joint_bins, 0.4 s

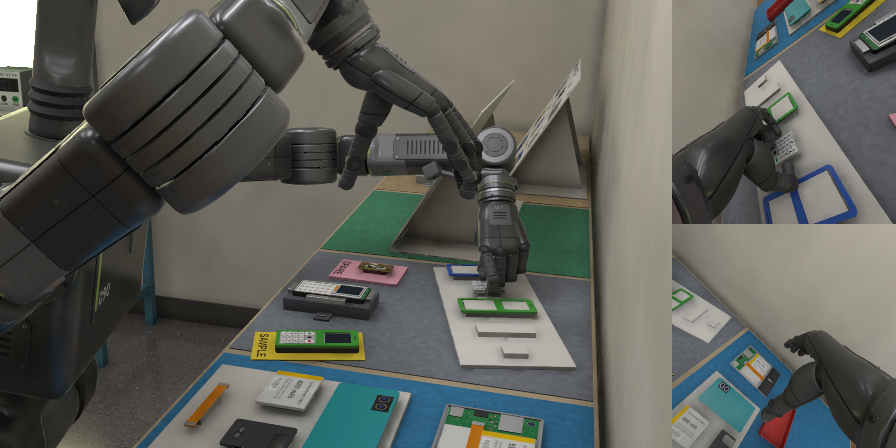R joints 136 31 -82 110 93 -97 79, 432 -70 292, 0 0 -100, 100 0 0, 96, tips 15 -12 123, 21 106 124, 4 106 125, -13 107 122, -28 104 102. L joints 87 49 -71 57 113 -88 -81, 576 347 11, 0 2 -100, -5 100 2, 27, tips 16 -17 107, 16 -76 108, 6 -44 74, -10 -40 66, -21 -39 59. Torso joints 184. Base. Camera 409 -869 500, -6 95 -30, 100 6 2

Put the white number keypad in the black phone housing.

128 128 128 128 128 128 128 255 128 128 128 128 128 128 128 128 128 128 128 128 128 128 128 128 128 128 128 128 128 128 53 129 124 128 129 132 128 128 128 128 128 128 128 128 128 128 128 128 128 128
